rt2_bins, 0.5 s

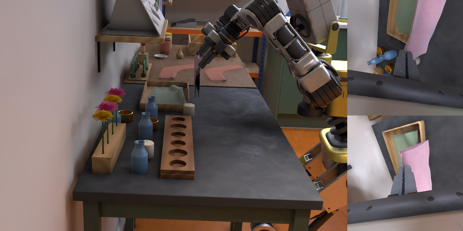R 462 -264 978, 61 6 -79, -78 -10 -62, 2. L 437 -54 979, 62 7 -78, -78 -9 -62, 2. Base. Camera 346 1585 1352, 11 -94 -33, -99 -13 3

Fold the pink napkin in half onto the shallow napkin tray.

0 171 119 127 133 95 128 255 171 119 126 132 97 127 251 128 128 128
